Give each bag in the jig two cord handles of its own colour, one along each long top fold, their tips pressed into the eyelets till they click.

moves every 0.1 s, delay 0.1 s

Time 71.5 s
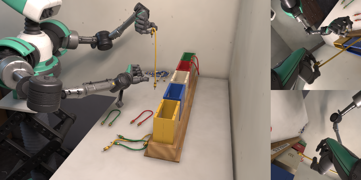C525 R511611530589510545455500589011t518529606i518565608m506544574r490540566l478539559e431582422 L518560535566518427575487564000t519465606i519444608m507455563r490457556l478458551e451593625

hold
hold
hold
hold
hold
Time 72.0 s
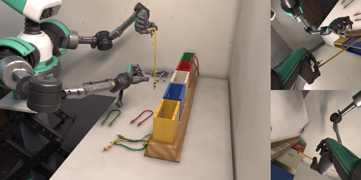C525 R511611530589510545455500589011t518529606i518565608m506544574r490540566l478539559e431582422 L518560535566518427575487564000t519465606i519444608m507455563r490457556l478458551e451593625

hold
hold
hold
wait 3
R506506503501500499500
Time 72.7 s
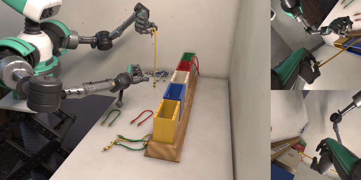C525 R511611530589510545455500589011t518529606i518565608m506544574r490540566l478539559e431582422 L518560535566518427575487564000t519465606i519444608m507455563r490457556l478458551e451593625

R512512506502500499500
R515515507503500498500
R516515507503500498500
R516515507502501498500
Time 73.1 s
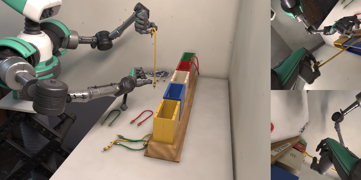C525 R517617532589507545455498589011t518529606i518565608m506544574r490540566l478539559e435588426 L518560535566518427575487564000t519465606i519444608m507455563r490457556l478458551e451593625

R515514507502501498500 Lt500489496i503514489
R513512506
R511508506
R509505504
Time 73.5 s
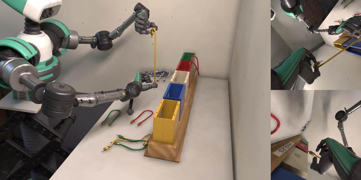C525 R523622535589505545455497589011t518529606i518565608m506544574r490540566l478539559e439593431 L518560535566518427575487564000t518465607i519444608m507455563r490457556l478458551e451593625

R506503503
hold
R500500500
hold
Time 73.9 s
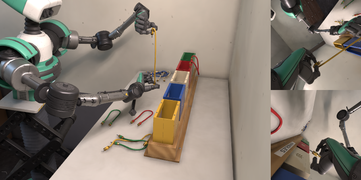C525 R525623536589505545455497589011t518529606i518565608m506544574r490540566l478539559e440593433 L518560535566518427575487564000t518465607i520444608m507455563r490457556l478458551e451593625

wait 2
R500500500t500505500i500494499
hold
R499500500
Ri501495500
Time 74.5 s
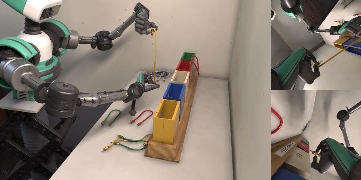C525 R524623536589505545455497589004t518533606i518560608m506544574r490540566l478539559e440593433 L518560535566518427576487564000t518465607i520444608m507455563r490457556l478458551e451593625

Rt500501500i501495500
Ri500498500
Rt500503498i500497498m500500499r500500499
Rt501508495i501493495m500500497r500500497l501501498
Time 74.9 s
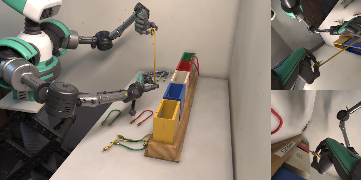C525 R524623536589505545455497589002t518534606i518558608m506544574r490540566l478539559e439593433 L518560535566518427576487564000t518465607i520444608m507455563r490457556l478458551e451593625

Rt502512493i503489492
Ri502489493m500500497r500500497l501501497
Rt501512495i501487494m500500497r500500497
Rm500500497l500500498
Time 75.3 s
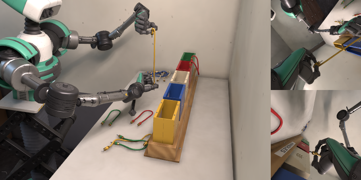C525 R524623536589505545455497589000t518536604i519557607m506544570r491540562l479540556e439593433 L518560535566518427576487564000t518465607i520444608m507455563r490457556l478458551e451593625

Rm500500497r500500497l500500498
Rm500500497l500500498
Rt502512494i502488492m500500497r499500497l500501498 Lt502488495
hold
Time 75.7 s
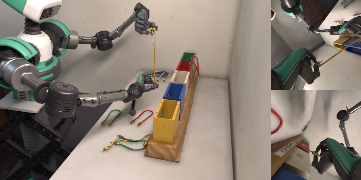C525 R524623536589505545455497589000t517536605i520556608m506544566r490540559l479540553e439593433 L518560535566518427575487564000t518465607i520444608m507455563r490457556l478458551e451593625

Rm500500497r500501498l500501498
hold
hold
Rt504511495i499488492m500501499r499501499l500501499
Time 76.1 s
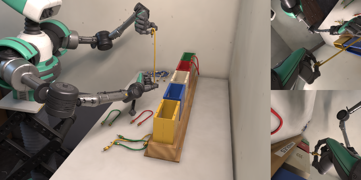C525 R524623536589505545455497589000t517536605i523556608m506544563r491541557l478541552e439593433 L518560535566518427575487564000t518465607i520444608m507455563r490457556l478458551e451593625

hold
hold
Rt502512494i503488493r500502499
hold
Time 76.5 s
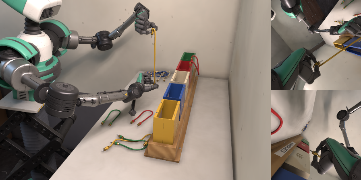C525 R524623536589505545455497589000t519535605i519556607m506545562r490542556l478542551e440593433 L518560535566518427575487564000t518465607i520444608m507455563r490457556l478458551e451593625

hold
hold
hold
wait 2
R501492494500502500500 L504495497500499499500
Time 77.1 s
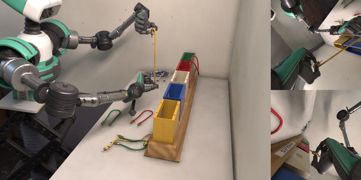C525 R524623536589505545455497589000t519535605i519556607m506545562r490543556l478542551e440593433 L518560535566518427575487564000t518465607i520444608m507455563r490457556l478458551e451593625

R502483487500504500500 L509490494499497499500
R503476476500507500500 L514488486498495500500
R504474467501508499500e483491479 L517488479498494500500
R505476460501509499500 L519491473498493499500
